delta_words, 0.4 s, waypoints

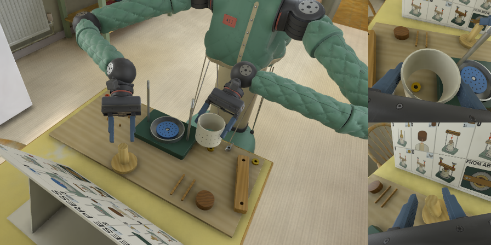R -128 582 525, 11 51 -85, -99 0 -13, 46. L 140 600 611, -49 57 -66, -80 -1 60, 88. Base. Camera 704, 6 69 72, 100 -9 0

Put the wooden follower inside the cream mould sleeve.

R left 1 L left 64 up 14 away 65 cw 1 close 5 B500500500
